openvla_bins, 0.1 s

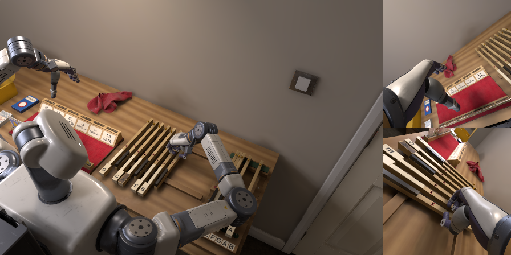R -61 122 1291, -8 71 70, -88 -37 28, 5, tips 18 32 106, 18 62 108, 6 44 74, -10 41 66, -21 39 59. L -474 -152 1118, -6 72 70, -46 60 -66, 96, tips 15 12 123, 21 -106 124, 4 -106 125, -13 -107 122, -28 -104 102. Base. Camera 1031, 6 -71 -70

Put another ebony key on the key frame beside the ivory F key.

128 130 130 128 128 128 13 128 128 128 128 128 128 128 128 128 128 128 128 128 128 128 128 128 128 128 128 128 255 128 128 128 128 128 128 128 128 128 128 128 128 128 128 128 128 128 128
